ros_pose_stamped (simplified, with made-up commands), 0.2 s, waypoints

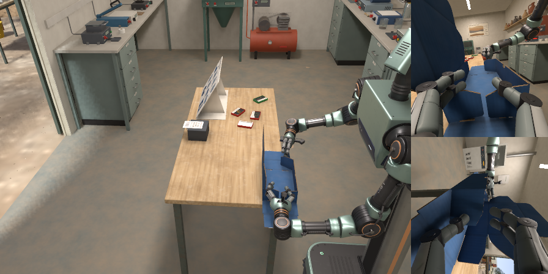R 402 -237 866, 24 96 -14, 3 13 99, 36, tips 0 -27 145, 12 26 147, -12 26 146. L 450 32 883, -3 -100 1, -99 3 -17, 47, tips 0 31 145, 12 -34 147, -12 -32 146. Base. Camera 624 1211 1955, 11 -82 -56, -99 -10 -4
right_pose: {position: {x: 0.4022, y: -0.2375, z: 0.8662}, orientation: {x: 0.091, y: 0.749, z: 0.652, w: 0.081}}
right_gripper: {position: 0.0362}
right_thumb: {thumb_x: 0.0000, thumb_y: -0.0272, thumb_z: 0.1454}
right_index: {index_x: 0.0115, index_y: 0.0260, index_z: 0.1468}
right_middle: {middle_x: -0.0115, middle_y: 0.0263, middle_z: 0.1464}
left_pose: {position: {x: 0.4496, y: 0.0319, z: 0.8829}, orientation: {x: 0.446, y: -0.546, z: 0.536, w: 0.465}}
left_gripper: {position: 0.0469}
left_thumb: {thumb_x: 0.0000, thumb_y: 0.0312, thumb_z: 0.1451}
left_index: {index_x: 0.0115, index_y: -0.0338, index_z: 0.1466}
left_middle: {middle_x: -0.0115, middle_y: -0.0317, middle_z: 0.1463}
base: {forward: 0.0000, left: 0.0000, turn_left: 0.000}

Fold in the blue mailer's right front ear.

right_pose: {position: {x: 0.4185, y: -0.2055, z: 0.8653}, orientation: {x: 0.109, y: 0.760, z: 0.636, w: 0.081}}
right_gripper: {position: 0.0372}
right_thumb: {thumb_x: 0.0000, thumb_y: -0.0271, thumb_z: 0.1454}
right_index: {index_x: 0.0115, index_y: 0.0263, index_z: 0.1469}
right_middle: {middle_x: -0.0115, middle_y: 0.0256, middle_z: 0.1468}
left_pose: {position: {x: 0.4494, y: 0.0332, z: 0.8743}, orientation: {x: 0.451, y: -0.543, z: 0.532, w: 0.468}}
left_gripper: {position: 0.0515}
left_thumb: {thumb_x: 0.0000, thumb_y: 0.0345, thumb_z: 0.1456}
left_index: {index_x: 0.0115, index_y: -0.0329, index_z: 0.1468}
left_middle: {middle_x: -0.0115, middle_y: -0.0333, middle_z: 0.1461}
base: {forward: -0.0003, left: -0.0001, turn_left: 0.000}
